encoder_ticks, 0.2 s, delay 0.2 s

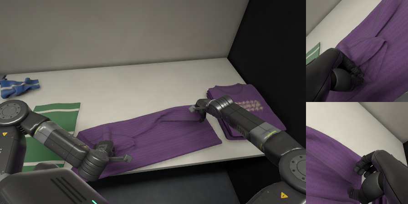R joints -45 134 41 88 99 -35 25, 632 -301 870, 1 0 -100, 98 21 1, 37, tips 15 21 124, 21 73 125, 4 73 125, -12 74 121, -27 75 109. L joints 110 25 -102 138 60 -102 127, 384 77 832, 2 1 -100, -96 -26 -2, 0, tips 14 -41 125, 22 -52 126, 3 -51 125, -13 -47 122, -27 -49 109. Torso joints 171. Base. Camera 112 -145 1525, 66 10 -75, 14 -99 0
1535,3569,2514,3050,3175,1655,2338,37,15,21,124,21,73,125,4,73,125,-12,74,121,-27,75,109,3303,2336,884,3615,2728,892,3491,0,14,-41,125,22,-52,126,3,-51,125,-13,-47,122,-27,-49,109,171,0,0,2048

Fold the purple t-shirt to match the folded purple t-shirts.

1471,3601,2536,2975,3202,1680,2296,37,15,21,124,21,73,126,4,73,125,-12,74,121,-27,75,109,3302,2335,883,3615,2727,892,3492,0,20,-78,105,19,-29,115,5,-40,120,-13,-47,122,-27,-49,109,171,0,0,2048
